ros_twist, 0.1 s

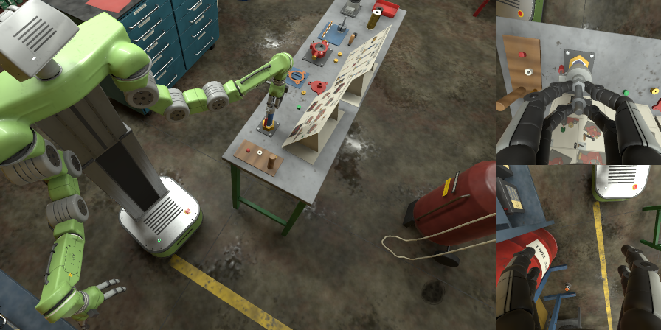R 434 -377 215, 0 0 -100, 0 100 0, 126, tips 18 -74 147, 18 74 147, -18 74 147, -18 -74 147. L 339 697 208, 0 0 -100, -27 96 0, 11, tips 18 13 146, 18 -13 146, -18 -5 143, -18 5 143. Base. Camera 794 -93 1261, -28 37 -88, 76 65 3

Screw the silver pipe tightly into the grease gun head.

right_twist: {linear: {x: 0.000, y: 0.000, z: 0.000}, angular: {x: 0.00, y: 0.00, z: 0.00}}
right_gripper: {position: 0.126}
right_thumb: {thumb_x: 0.000, thumb_y: 0.000, thumb_z: 0.000}
right_index: {index_x: 0.000, index_y: 0.000, index_z: 0.000}
right_middle: {middle_x: 0.000, middle_y: 0.000, middle_z: 0.000}
right_ring: {ring_x: 0.000, ring_y: 0.000, ring_z: 0.000}
left_twist: {linear: {x: -0.006, y: -0.037, z: 0.001}, angular: {x: 0.01, y: -0.01, z: -2.14}}
left_gripper: {position: 0.000}
left_thumb: {thumb_x: 0.000, thumb_y: 0.000, thumb_z: 0.000}
left_index: {index_x: 0.000, index_y: 0.000, index_z: 0.000}
left_middle: {middle_x: 0.000, middle_y: 0.000, middle_z: 0.000}
left_ring: {ring_x: 0.000, ring_y: 0.010, ring_z: 0.011}
cmd_vel: {linear: {x: 0.000, y: 0.000}, angular: {z: 0.00}}
